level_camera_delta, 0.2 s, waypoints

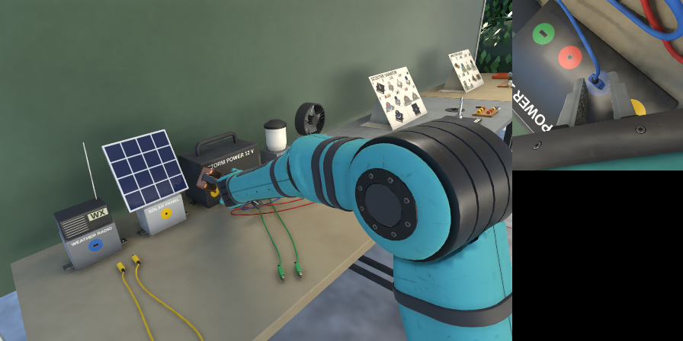R -124 445 924, -16 40 90, -42 80 -43, 27. Camera 500, -4 39 92, 100 9 0

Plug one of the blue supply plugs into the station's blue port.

R500499500488501513500
